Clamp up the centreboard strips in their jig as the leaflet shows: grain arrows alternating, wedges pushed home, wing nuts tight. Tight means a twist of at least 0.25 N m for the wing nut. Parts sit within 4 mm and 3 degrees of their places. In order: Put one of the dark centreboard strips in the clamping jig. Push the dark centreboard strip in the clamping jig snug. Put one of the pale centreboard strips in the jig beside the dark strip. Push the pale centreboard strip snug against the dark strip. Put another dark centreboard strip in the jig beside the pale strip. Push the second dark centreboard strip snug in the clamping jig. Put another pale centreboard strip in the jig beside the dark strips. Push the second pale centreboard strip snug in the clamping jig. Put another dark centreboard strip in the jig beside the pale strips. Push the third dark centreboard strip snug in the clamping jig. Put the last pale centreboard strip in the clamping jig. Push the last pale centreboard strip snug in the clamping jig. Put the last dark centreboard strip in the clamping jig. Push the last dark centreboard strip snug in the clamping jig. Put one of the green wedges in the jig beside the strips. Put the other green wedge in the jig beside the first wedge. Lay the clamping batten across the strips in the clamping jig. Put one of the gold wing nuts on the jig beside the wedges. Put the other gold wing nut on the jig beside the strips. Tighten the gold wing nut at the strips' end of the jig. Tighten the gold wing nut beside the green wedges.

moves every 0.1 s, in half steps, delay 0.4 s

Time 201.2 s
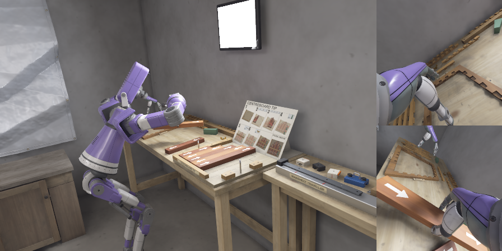C516 R468641740500600501516499599026t515518624i515574625m506545562r490543555e467602644 L416639844500600500412500452096t515512623i521394624m504394625r487393622e323615840

R567498389498566498500
R569498389498566498500
R568498387498568498500
R570498385498568500500t501525494i504476494
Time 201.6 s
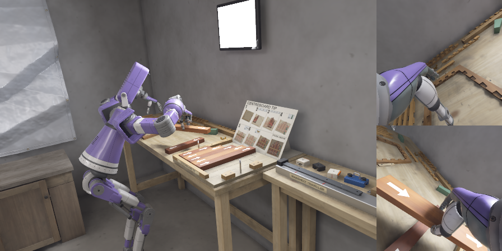C516 R481641717499600501559500581026t515518624i514574625m506545562r490543555e454610627 L416639844500600500412500452096t515512623i521394624m504394625r487393622e323616840

R568498387498568500500
R570498387498568500500
R567498391498566498500
R569498389498568498500t502526494i502475493
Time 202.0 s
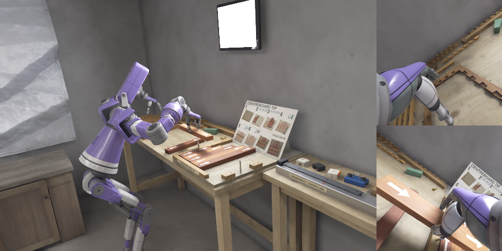C516 R495641694500600501589500545026t516518624i514574625m506545562r490543555e444616618 L416639844500600500412500452096t515512623i521394624m504394625r487393622e323616840

R569498389498568500500
R569498389498568500500
R570498387496568501500
R569498389496566501500
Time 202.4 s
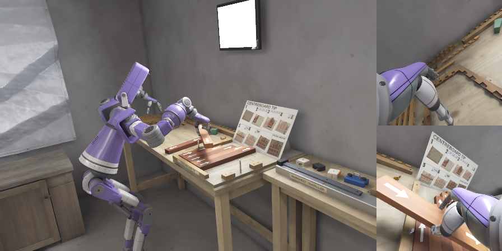C516 R509641671500600501600500498026t515519624i516574625m506545562r490543555e439618615 L416639844500600500412500452096t515512623i521394624m504394625r487393622e323616840

R567498391498566500500
R567500391498568498500
R564502400498562498500e550476539 Le500500498
R551514422496548499500t503525494i503476494
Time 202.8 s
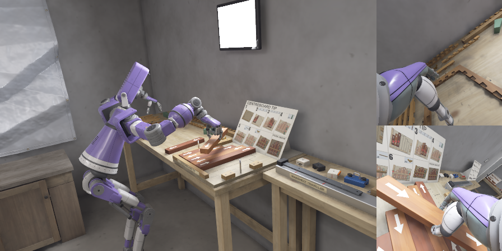C516 R522641648499600501588501452026t514518624i515574625m506545562r490543555e441617617 L416639844500600500412500452096t515512623i521394624m504394625r487393622e323616840

R535526448496532499500
R517550475496516501500
R509560493
R504556499
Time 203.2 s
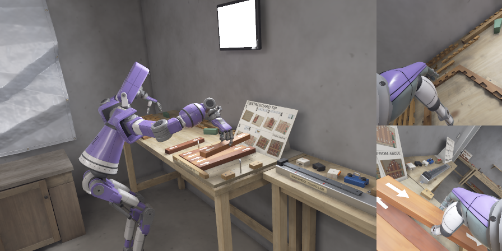C516 R535642626500600501558501418026t515518624i515574625m506545562r490543555e450614623 L416639844500600500412500452096t515512623i521394624m504394625r487393622e323616840

R500544502500500500500
R500522502
hold
R500498500
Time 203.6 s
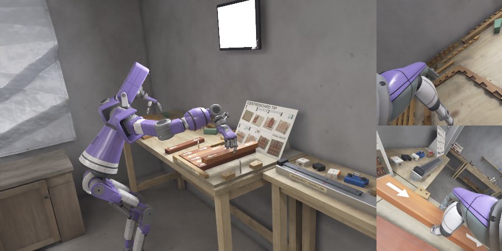C516 R538652621499600500548500413026t515518624i515574625m506545562r490543555e453614626 L416639844500600500412500452096t515512623i521394624m504394625r487393622e323616840

hold
hold
hold
R500512500502500500500
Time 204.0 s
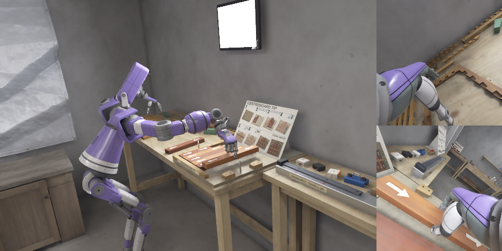C516 R538657621499600500548500412026t515518624i515574625m506545562r490543555e453615625 L416639844500600500412500452096t515512623i521394624m504394625r487393622e323616840

R500528500
R500538498502500502500
R500536500
R500528500
R498520500
R495510497
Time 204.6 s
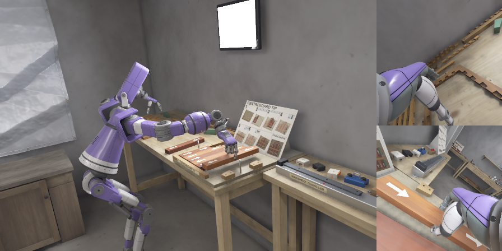C516 R538659621500600500548501412026t515518624i515574625m506545562r490543555e452616625 L416639844500600500412500452096t515512623i521394624m504394625r487393622e323616840

R491504495
hold
hold
hold
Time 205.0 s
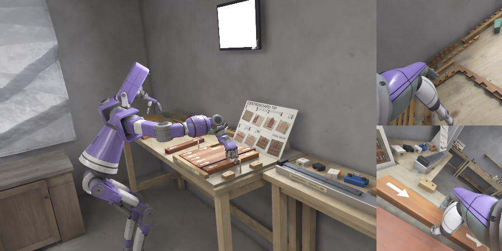C516 R538666621499600501548501412026t515518624i515574625m506545562r490543555e452617625 L416639844500600500412500452096t515512623i521394624m504394625r487393622e323616840

R500502498t501519496i502482496
Rt500506499i501494499
Rt500499500i500501500
Rt500499500i500501500
R498502500t500499500i500502500
Rt500499500i500502500
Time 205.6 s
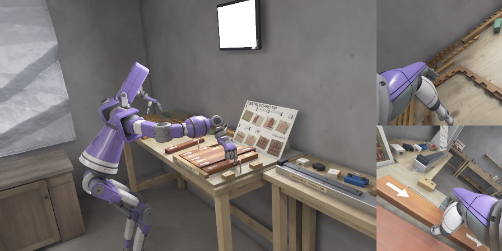C516 R537666620499600501548501413026t515518624i515574625m506545562r490543555e451617624 L416639844500600500412500452096t515512623i521394624m504394625r487393622e323616840

Rt500495500i500506500m500499502r500499502
Rm500499506r500499505
Rt500497500i500503500r500499505
Rm500500506r500499505
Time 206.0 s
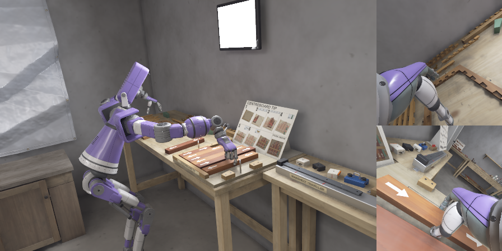C516 R537666620499600501548501412030t516516625i515577625m506545562r490543555e451617624 L416639844500600500412500452096t515512623i521394624m504394625r487393622e323616840

R502498500502500502500m500500506r500499505
R502494498511500506500t499500500r500499505
R503490495522500513500m500500504
R503488493529500516500
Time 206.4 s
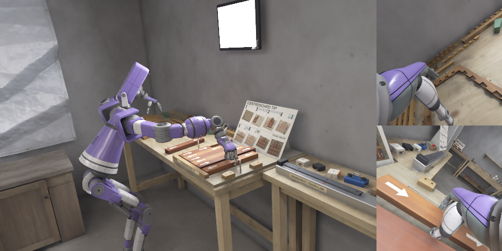C516 R537666620499600501548501412035t515512625i515581625m506544568r490542560e451617624 L416639844500600500412500452096t515512623i521394624m504394625r487393622e323616840

R502488498528498514500
R495492509518500510500
R487496520507500503500
R485500522
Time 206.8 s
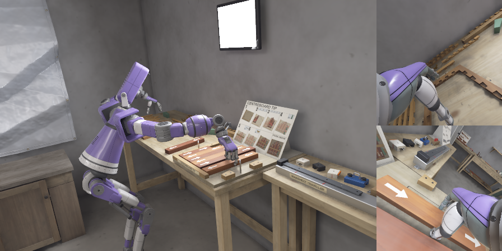C516 R537665620493599511548514413035t515512625i515581625m506544574r490540566e453617625 L416639844500600500412500452096t515512623i521394624m504394625r487393622e323616840

R488500518
R492500515
R492500513
R493500509
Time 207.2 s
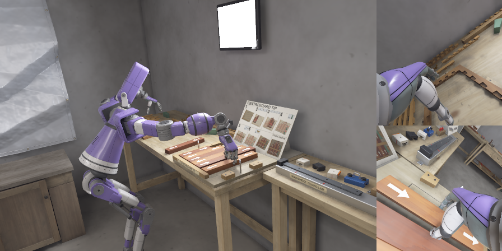C516 R536664622487597522547525415036t515512625i515582625m506544574r490540566e455616627 L416639844500600500412500452096t515512623i521394624m504394625r487393622e323616840

Ri499497500
hold
Ri500496500
R500496500
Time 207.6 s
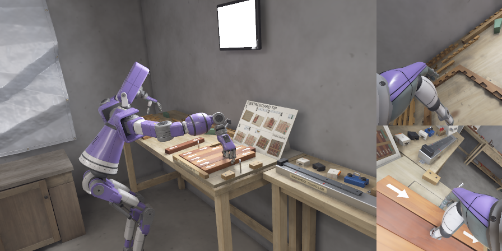C516 R534664625488597522547525415036t515512625i515583625m506544574r490540566e453616625 L416639844500600500412500452096t515512623i521394624m504394625r487393622e323616840

R500480500
R500462502i500496500
R498448502493500497500i500496500
R498444502487500492500i500499500
R496444503478500487500i500502500
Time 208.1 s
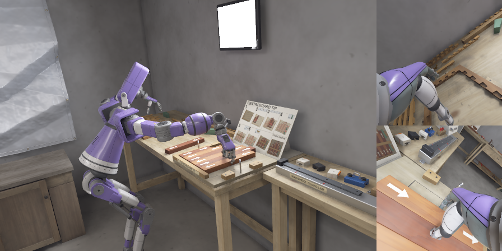C516 R534663625487597522547525415036t515512625i515583625m506544574r490540566e453616625 L416639844500600500412500452096t515512623i521394624m504394625r487393622e323616840

R497448505473500484500
R497460505476500485500
R499472504482500490500
R500488502491500495500
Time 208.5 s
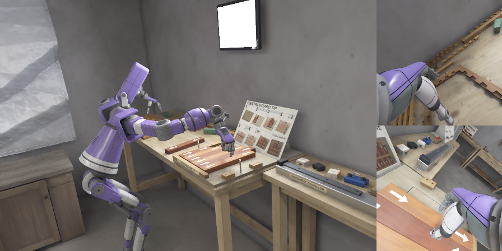C516 R534653626491598516548518414034t515512625i515579625m506544574r490540566e453615625 L416639844500600500412500452096t515512623i521394624m504394625r487393622e323616840

hold
hold
R500500500
hold
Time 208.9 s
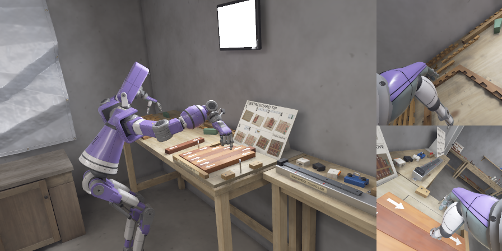C516 R533645626500600501549500413035t514512625i515581625m506544574r490540566e451615624 L416639844500600500412500452096t515512623i521394624m504394625r487393622e323616840

hold
R500500498
R500502498
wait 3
Rt501499500i500502500
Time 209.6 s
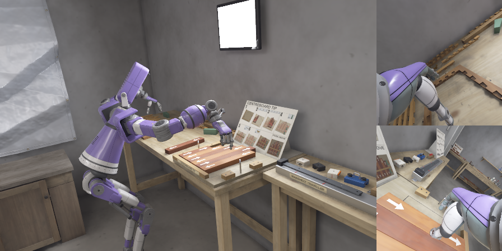C516 R534645626501600500549500413035t514512625i515581625m506544574r490540566e451615624 L416639844500600500412500452096t515512623i521394624m504394625r487393622e323616840

Rt500494501i501508501m499500512r500499505
Rt500486501i503513501m498511533r499502527
Rt500480499i505519499m498541547r498528551
Rt501482498i505514499m498555539r497557550
Ri503510499m500545518r499558529
Ri502505499m500524502r500541505
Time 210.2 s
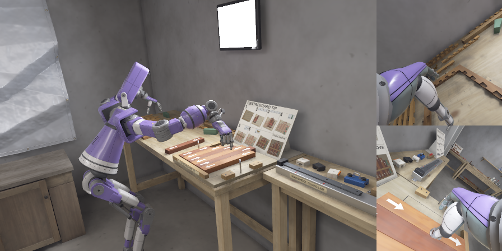C516 R533645626501600500549500413038t515511625i515584626m506543577r490540567e451615624 L416639844500600500412500452096t515512623i521394624m504394625r487393622e323616840

Rm500513498r500519498
Rm500508499
hold
hold
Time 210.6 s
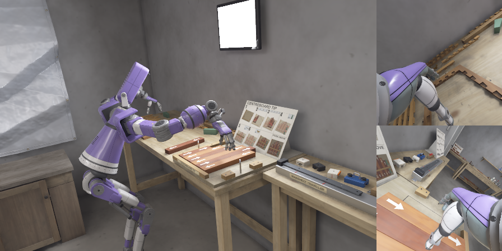C516 R533645626501600500549500413094t515489624i520603625m504594627r488588624e451615624 L416639844500600500412500452096t515512623i521394624m504394625r487393622e323616840

hold
R487502520500480500500t500510501i500495501m500494500r500495500
R474504544500458500500t500515501i500489501m500488500r500489500
R457506567500434500500t499515501i500488501m500487500r500489499
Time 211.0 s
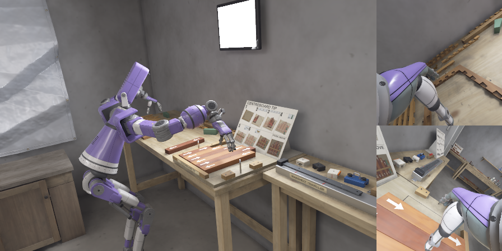C516 R533645626501600500549500413096t515488623i521606624m504606625r488607622e451615624 L416639844500600500412500452096t515512623i521394624m504394625r487393622e323616840

R449508582500418500500t499512500i500488500m500488500r500490499
R442510591500408502500t500506500i500489500m500488500r500489500
R443510593500408502500t500506500i500496500m500495500r500494500
R441508593500406502500i500496500m500495500r500495500
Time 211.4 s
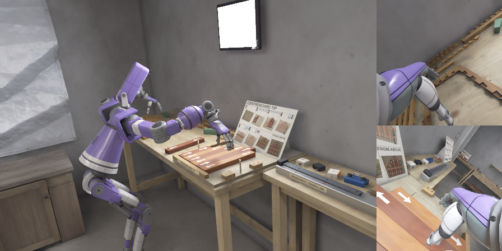C516 R530646631501600500564500424083t516500624i521597626m504598625r488599622e448616621 L416639844500600500412500452096t515512623i521394624m504394625r487393622e323616840

R443508593502406502500t500504500i500499500m500500501r500496500e463516483
R443508595502406502500t500510500i500495500m500498500e474516490 Le502504502
R443510595502406502500t500499500i499500500m500499500e485512496
R443508593502408500500t500505500i500496500m500496500e496502499
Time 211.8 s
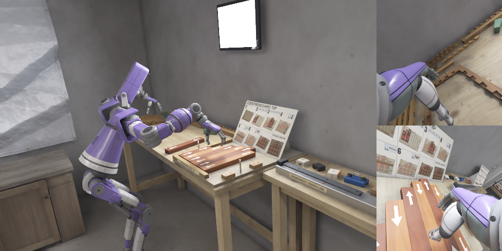C516 R519648650500600499597500476062t515509624i521587626m504586625r488588622e436619614 L416639844500600500412500452096t515512623i521394624m504394625r487393622e323616840

R443510593502408502500t500495500i500500499m500499500e511498505
R443510593502406502500i500499500e526494512
R443508595500406502500i500501500e537492517
R443508595500406500500
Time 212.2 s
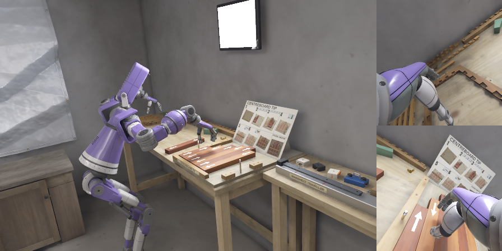C516 R507650669500600499591500541055t515514625i521584626m504585625r488584622e431621612 L416639844500600500412500452096t515512623i521394624m504394625r487393622e324616840

R443510593502406502500
R443510593502406502500
R445510593500408502500
R443510597500406502500
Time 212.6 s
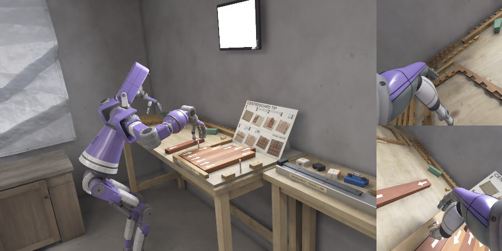C516 R495651688500600499548501588058t515511625i521583625m504584625r488584622e435620613 L416639844500600500412500452096t515512623i521394624m504394625r487393622e323616840

R446510591500412502500e580478575
R458516571500430502500e564482567
R472522544500456500500e541492547
R487530520502478500500e517502522
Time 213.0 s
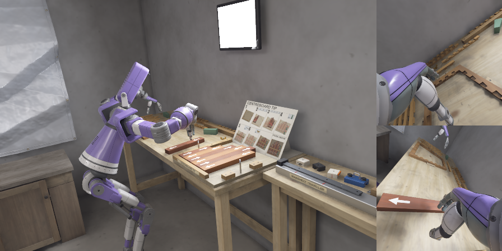C516 R484653706500600499484501599058t515510625i521583625m504584625r488584622e449616622 L416639844500600500412500452096t515512623i521394624m504394625r487393622e323616840

R495532507
R500520500
hold
R500500500
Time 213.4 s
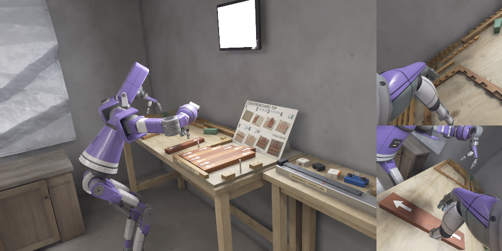C516 R476657719500600499443501582058t515510625i521583625m504584625r488584622e462613635 L416639844500600500412500452096t515512623i521394624m504394625r487393622e323616840

hold
R500504500
R500516500
R500532498
R500540498
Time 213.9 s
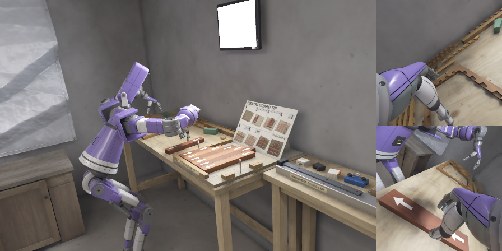C516 R476661720500600500442500582058t515510625i521583625m504584625r488584622e463614635 L416639844500600500412500452096t515512623i521394624m504394625r487393622e323615840

R500538498
R500530500
R500522500
hold
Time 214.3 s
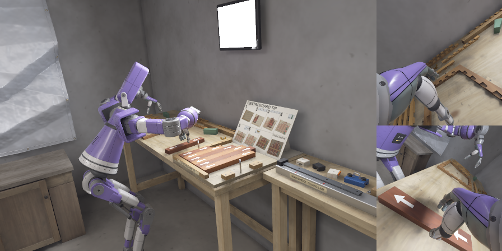C516 R476665720500600500442500582058t515510625i521583625m504584625r488584622e462615635 L416639844500600500412500452096t515512623i521394624m504394625r487393622e323615840

R500504500
hold
hold
Rt500505500i500494500m500494500r500494500
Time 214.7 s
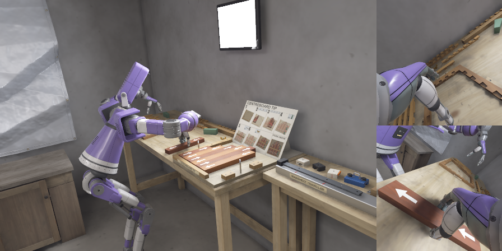C516 R476671719500600500442500582058t515510625i521583625m504584625r488584622e463617635 L416639844500600500412500452096t515512623i521394624m504394625r487393622e323615840

Rt500511500i500489500m500489500r500489500
Rt500512500i500488500m500488500r500488500
Rt500503500i500498500m500499500r500494500
Rt501512498i500495499m500499499r500498500
R500500500t502524494i500490497m500497498r500497499
Rt502531492i499485497m500493498r500496499
